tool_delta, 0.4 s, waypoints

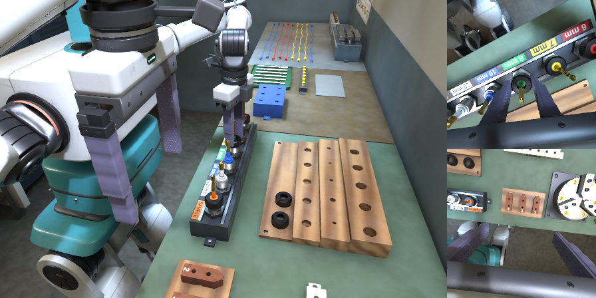R -97 253 313, 0 100 0, -25 0 -97, 128. L 20 468 735, 0 100 0, 52 0 86, 42. Base. Camera 581, -1 57 82, 100 2 0

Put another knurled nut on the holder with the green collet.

R500500500 L500500507500499537491
